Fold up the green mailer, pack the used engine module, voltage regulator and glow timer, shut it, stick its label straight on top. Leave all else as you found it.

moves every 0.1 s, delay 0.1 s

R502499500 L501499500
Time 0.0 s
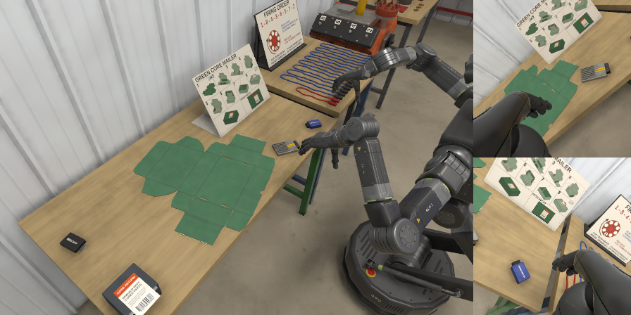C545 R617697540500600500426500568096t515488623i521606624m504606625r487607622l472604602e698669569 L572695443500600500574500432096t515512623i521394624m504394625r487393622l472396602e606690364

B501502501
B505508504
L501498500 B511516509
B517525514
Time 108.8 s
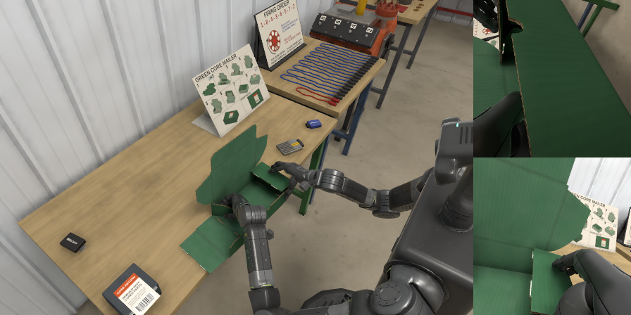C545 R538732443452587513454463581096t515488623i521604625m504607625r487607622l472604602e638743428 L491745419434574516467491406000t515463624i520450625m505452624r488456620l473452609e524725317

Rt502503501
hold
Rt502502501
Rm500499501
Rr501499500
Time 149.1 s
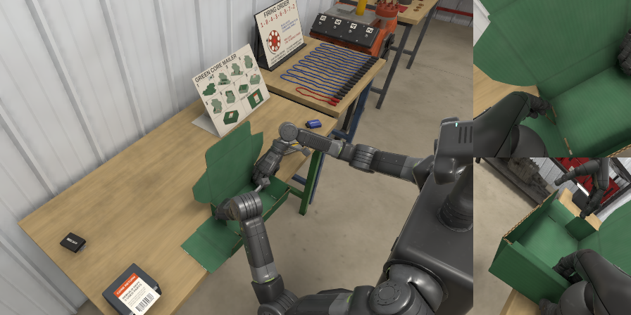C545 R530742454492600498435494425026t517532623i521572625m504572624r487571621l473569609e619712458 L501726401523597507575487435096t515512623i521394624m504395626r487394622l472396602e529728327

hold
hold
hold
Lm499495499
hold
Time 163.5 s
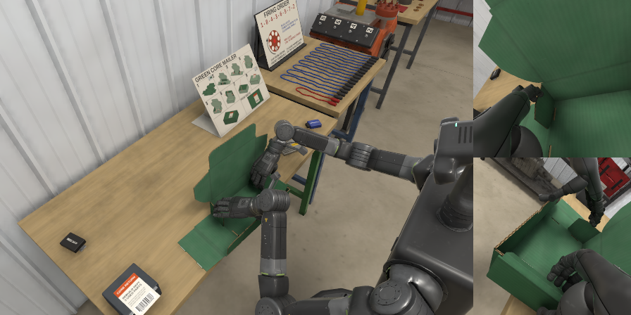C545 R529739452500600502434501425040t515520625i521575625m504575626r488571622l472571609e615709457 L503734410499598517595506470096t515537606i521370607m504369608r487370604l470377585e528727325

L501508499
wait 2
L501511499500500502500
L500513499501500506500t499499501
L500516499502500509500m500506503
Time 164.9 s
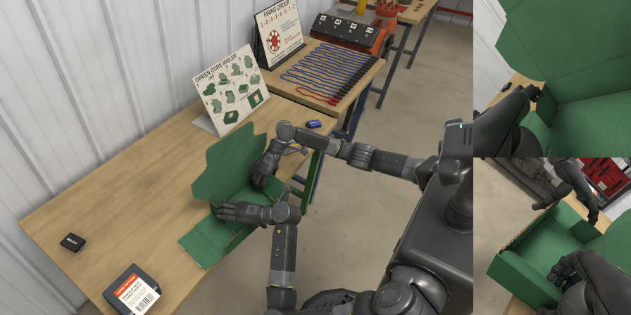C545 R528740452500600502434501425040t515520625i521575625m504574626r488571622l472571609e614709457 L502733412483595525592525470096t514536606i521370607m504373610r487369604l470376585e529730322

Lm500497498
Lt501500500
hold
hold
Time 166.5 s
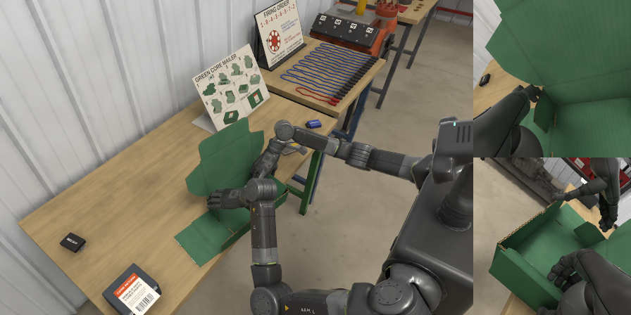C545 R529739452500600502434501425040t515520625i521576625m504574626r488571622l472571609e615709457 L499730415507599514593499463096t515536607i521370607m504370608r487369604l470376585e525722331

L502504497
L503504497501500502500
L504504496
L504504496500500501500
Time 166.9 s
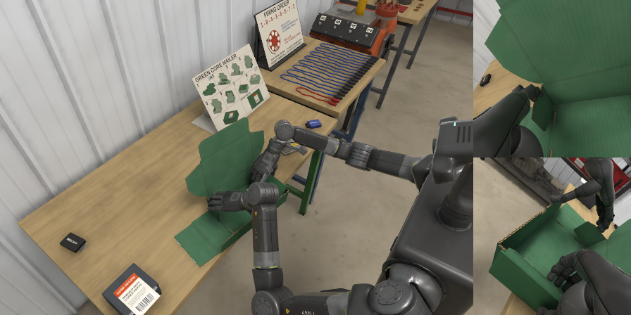C545 R529739452500600502434501425040t515521625i521576625m504574626r488571622l472571609e615709457 L499732414504599516593503462096t515536607i521370607m504367607r487369604l470376585e526724328

L503504497m500503502
L502505497500499500500
L502506497500500500500m499505503
L503507497500500500500t501500499
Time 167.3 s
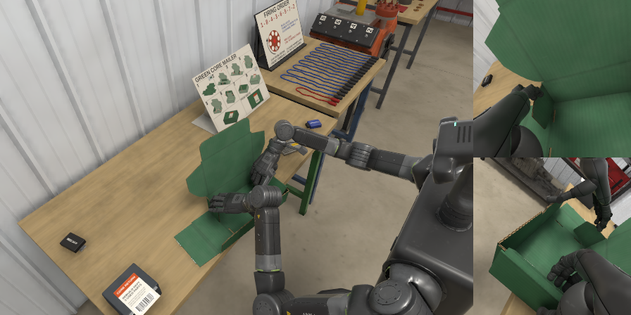C545 R529739452500600502434501425040t515521624i521576625m504574626r488571622l472571609e615709457 L500733413502599516593505463096t515536607i521370607m505366606r487369604l470376585e526725327

L503508497500500500500m499506503
L502508497500500500500m499507504
hold
L501506499m499507504
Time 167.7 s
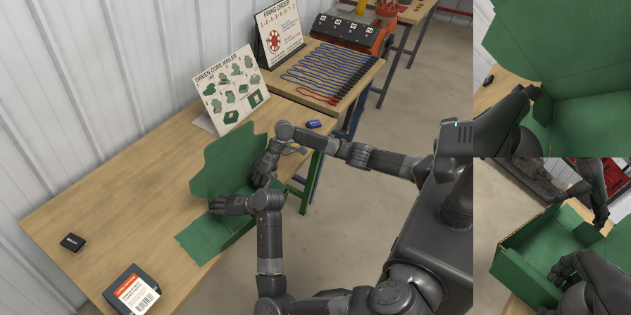C545 R529739452500600502434501425040t515521624i521576625m504574626r488571622l472571609e615709457 L501733413500598517593507463096t516537605i521370607m504368607r487369604l470376585e527726326

Lt499499501m499506504
Lm500506504
Lt499498502m500506504
hold
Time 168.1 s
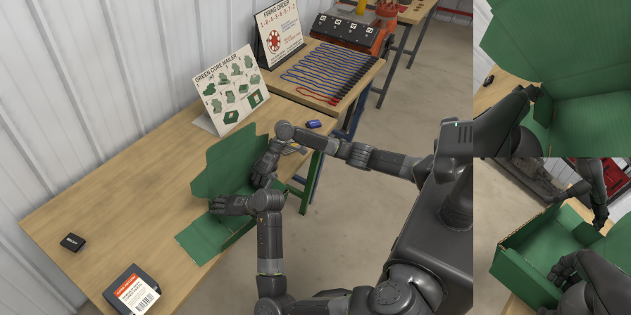C545 R529739452500600502434501425040t515521624i521576625m504574626r488571622l472571609e615709457 L501733413500598517593507463096t516537605i521370607m504370608r487369604l470376585e527726326

Lm500505504
hold
L501506500499499499500t499498501
L501507501499498499500
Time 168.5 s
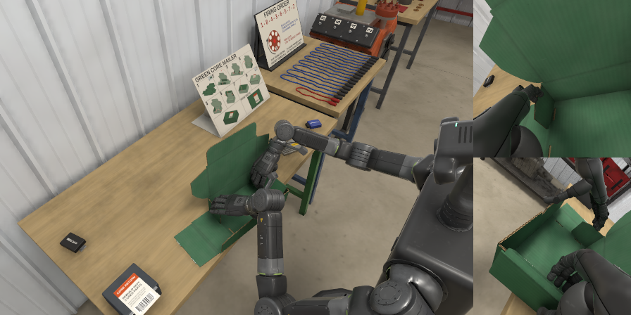C545 R529739452500600502434501425040t515521624i521576625m504574626r488571622l472571609e615709457 L501733413499598517593507463096t515537606i521370607m504370609r487369604l470376584e527726326

L501506502499496498500
L501506502499496498500t500498502
L501506503499496499500
L502506504499496499500t502498502m500504503
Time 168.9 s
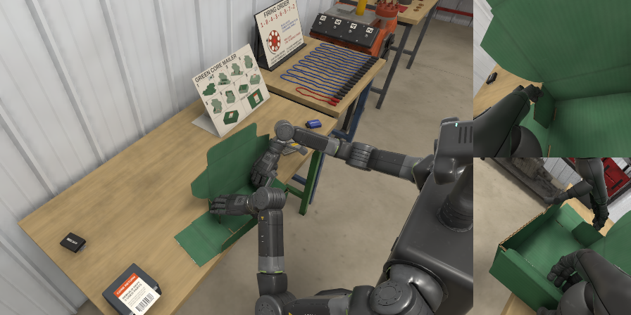C545 R529739452500600502434501425040t515520624i521576625m504574626r488571622l472571609e615709457 L501733413499599517594507467096t512536606i521370607m504370609r487369604l470376584e528726328

L502506504500495499500t503498502
L502506504500495499500t504499501
L502506503499496498500t505499501m500503502
Lt505499501
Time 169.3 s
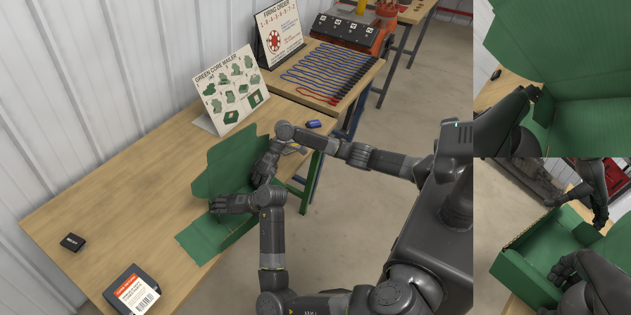C545 R529739452500600502434501425040t515520625i521575625m504574626r488571622l472571609e615709457 L501733415498598517596507474096t513536606i521370607m504370609r487369604l470376584e529726331

Lt505499501
hold
hold
R500501499501503500500t500505499i500497500m500499499 Lm500503502
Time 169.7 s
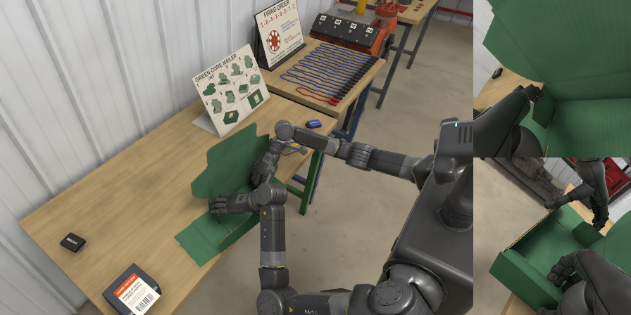C545 R529739452500600502434501425040t515520625i521575625m504574626r488571622l472571609e615709457 L501733415498599517596507474096t515536606i521370607m504370609r487369604l470376584e529726331

R500503500502507499500t501518496i500491498m500495498r500498499 L501506500500501499500
R501504500503509499500t503533489i499483496m500491497r500496499 L501506499
R500504499503508499500t505541483i499479494m501489497r500495499 L501505499499501498500
R499506498502505499500t505534486i499486496m501493498 L501505499499501498500
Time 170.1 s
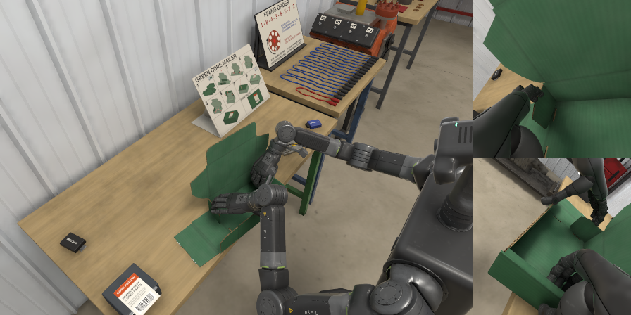C545 R529741453502600506426505432009t515540620i520562622m504566623r488568621l472571609e617710458 L501734415498599517596506473096t516536606i521370607m504368608r487369604l470376584e529726330

R498506499502502499500t503516494i500489497m500494499r500497500l500496500
R499508499502500498500t502506499i500494500m500498501r500499500l500494500
R499511500502500498500t501501500i500497500m500499501l500496500 Lm499506503
R499510501502500498500t500502500i500500499m500501500r500501500l500502500
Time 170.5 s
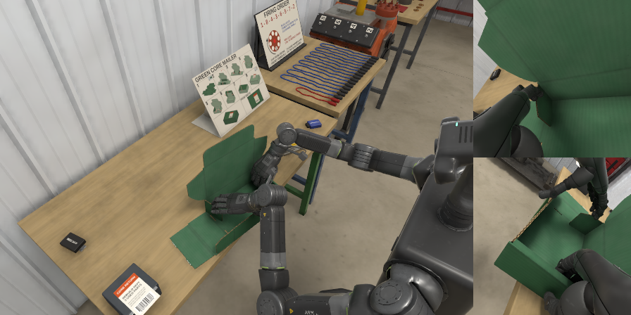C545 R529743453504600508425508434006t516541620i520561623m504562623r488565621l472567609e617710457 L501734414498599517596507472096t517536606i521370607m505368607r487369604l470376584e529726330

R500505501t499502499i500501499l500505500 Lt500498501m499507503
R501501501501500499500t499501498i500502499m500502499r500502500l500506500 Lt499498501
R501500500501500499500t499500498i500502500m500503499r500503500l500505500
Rt500499499i500502500m500503500l500502500 Lt499498502m499507504
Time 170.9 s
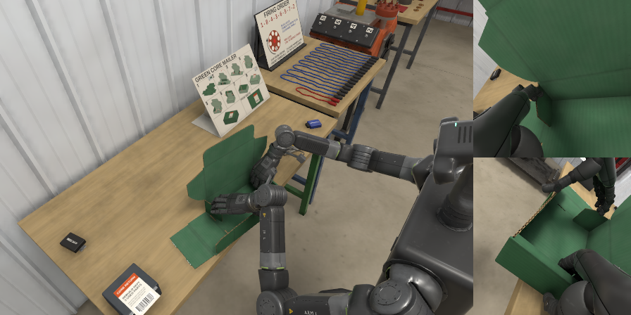C545 R529745453505599509425510434008t516541619i521564622m504564622r488567621l473572609e616710457 L501734415498599517596507472096t517537606i521370607m505369607r487369604l470376584e529726330

hold
R501499500t500490505i500507503m500503503r500499501l500497500 Lt499498502m498507504
Rt499492506m500500503r500497501l500495500
Ri500505502m500504502l500495500 Lt499498501
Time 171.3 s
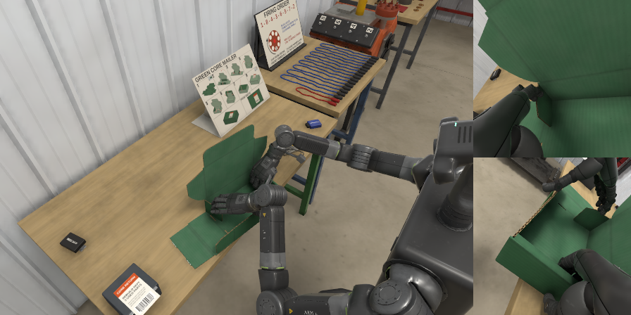C545 R529744453505599510426510434019t515535622i521570625m504568624r488568621l473572609e616710457 L501734415498599517596507472096t516536606i521370607m504369607r487369604l470376584e529726330

R501500500t500502501r499500500l500495500 Lt499498501m498508504
Rt500505500m500502500r500501500l500495500 Lt499498501
Rt500505500l500495500
Rt500504500l500495500 Lm499508504
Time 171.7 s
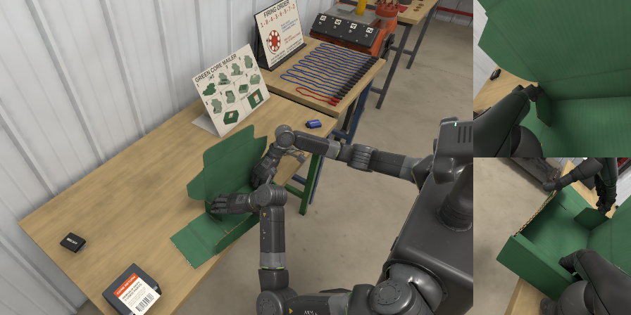C545 R529745453505599510426510434021t515536625i521572626m504571625r488569622l472565609e616710457 L501734415498599517596507472096t515536606i521370607m503369607r487369604l470376584e529726330

Rt500504500l500501500 Lm499508505
Rt500505500l500501500
hold
Rt500501499i500498500m500499500l500501500 Lm500508505
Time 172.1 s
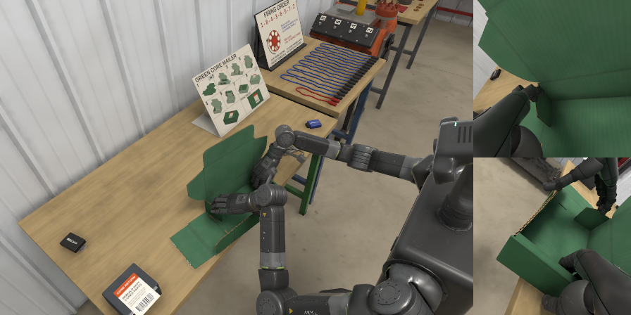C545 R529745453505599510426510434016t515541625i521572626m504571625r488569622l472566609e616710457 L501734415498598517596507472096t515536606i521370607m503369608r487369604l470376584e529726330

Rt502516494i500489498m500494499r500497499
Rt504530484i500481495m500490497r500495499l500499500
Rt506537477i500478493m500488496r500494498l500498500
Rt505533479r500495499 Lm499508504
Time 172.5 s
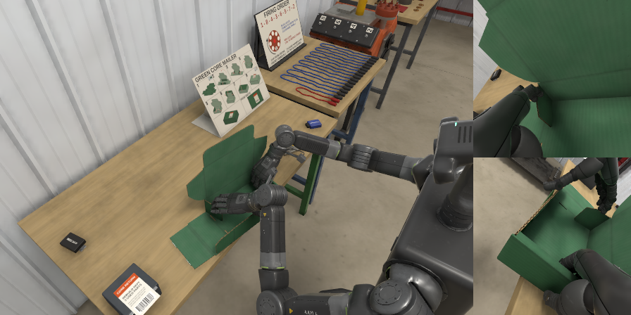C545 R529745454505599510426511434004t516547622i521566625m504567625r488566621l472566609e617710457 L501734415498598517596507472096t515536606i521370607m504370609r487369604l470376584e529726330

Ri499480493m500490496l500498500
R500498499499500501500l500499500
R502498500496500505500t505533479r500495499
R503497501492500509500i499481493
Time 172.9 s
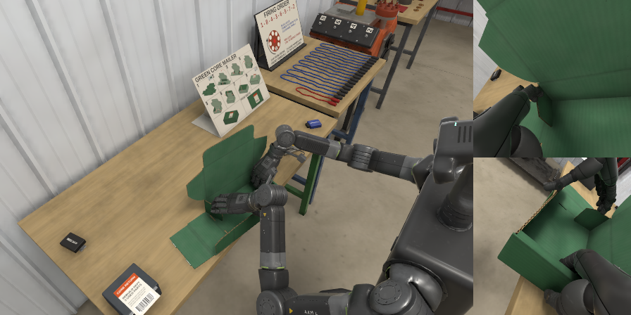C545 R529745454503600507426507434004t516547622i521566625m504566624r487566621l472565610e618711457 L501734415498598517596507472096t514536606i521370607m504370609r487369604l470376584e529726330

R504497503490499511500
R505497504489500512500r501494498
R505497504489500512500 Lm499507503
R504496504491501511500t505532480l501496499 Lt501499501
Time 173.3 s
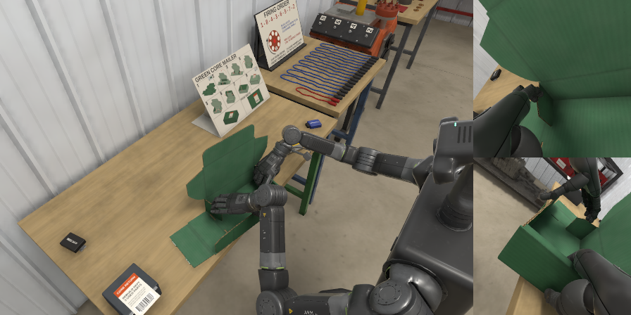C545 R531745454488599493428486433003t516547622i521565625m504565624r488565621l472567610e624716457 L501734415498598517596507472096t515535607i521370607m505370608r487369604l470376584e529726330

R501496502497502505500
R499497499503502497500t503534478i500483494m501493498r500497499 Lm498507504
R497498498507502493500 Lt500501499
R497500497508502491500
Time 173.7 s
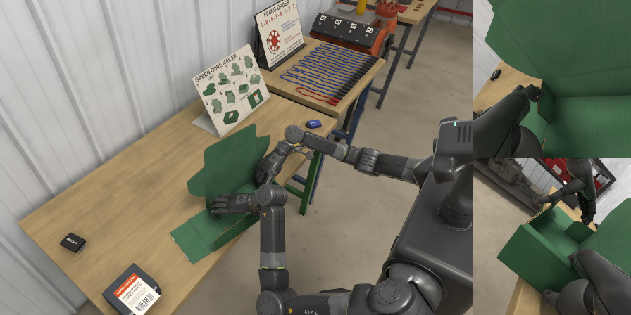C545 R531744455490599496427490433003t517546623i522565625m504564624r488564621l473564609e624715457 L501734415498598517596507472096t515535607i521370607m504370608r487369604l470376584e529726330

R498501497505501494500 Lt500501499
Rm500493497l499500500
hold
hold
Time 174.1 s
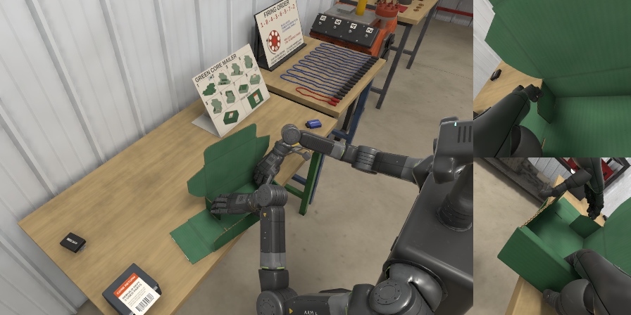C545 R531745455495600500426496433003t517546623i522565625m504564624r488564621l472564609e622714458 L501734415497598517596507472096t515536606i521370607m504370608r487369604l470376584e529726330

R500500497507501505500t501528483i499486495m500495498
R500501495513501511500t500524487i499488496m500496499r500498500 L501502498
R500501493517501514500t499521489i499491497m500497499 L501501498
R500501494517501514500t499518491i499492498m500497499l501500500 L501501498m498506503
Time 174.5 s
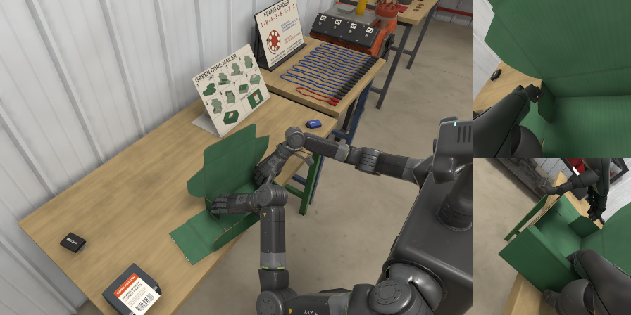C545 R530745454482597515426497433004t516546623i521565624m504565624r487565622l472565609e628717458 L501734415498598517596507472096t515536606i521370607m504371609r487369604l470376584e529726330

R500502494516501514500t499516492i499492498 Lm499505502
R501503495515500513500t499515493i499492498m501497499 L501498499m500499500
R502504496514500511500t499514494i500493498 Lm501498499
R502508497513500510500t499513494l500499500 Lm501497499
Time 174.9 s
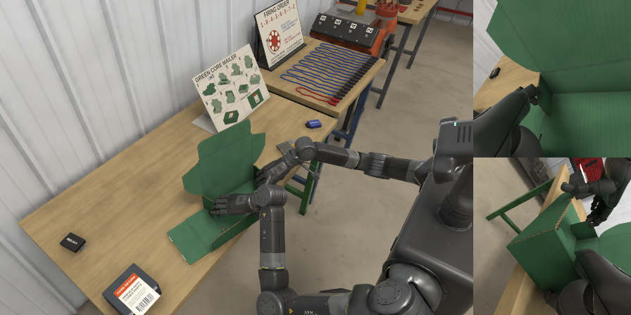C545 R530744453463586536426496433005t515546623i521566625m505566625r487565622l473565609e637721457 L502734414499599517596505472096t515536606i521370607m502374610r487369604l470376584e529726330

R501513497513500509500 Lm502497498
R501518498512500508500t499510496i500495499m500498499r500498499
R500519499509500505500t500503499i500499500m500499500r500499500 Lm502498499
Rt501500500i500501500m500501500r500501500l500501500 Lm502498499
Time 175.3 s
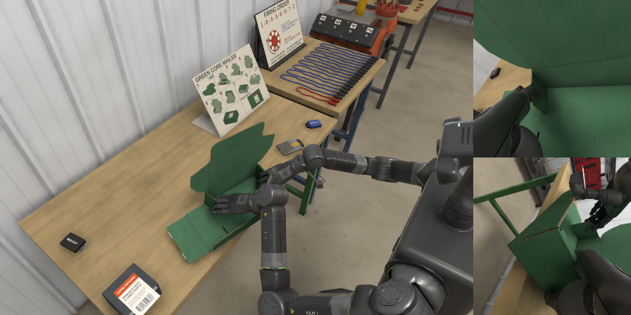C545 R530743453454578543427494432006t515545623i521566625m505565625r487565622l473565609e642724455 L502734414499599517596506472096t515536606i521370607m503371609r487369604l470376584e529726330

R498521502t501499500i500502500m500502500r500502500l500502500 L497501501
R498521502504501498500t500499499i500503500m500503500r500503500l500503500
Rt500499499i500504500m500503500r500503500l500503500 Lm501499500
Rt501499499i500507501m500504500r500504500l500504500
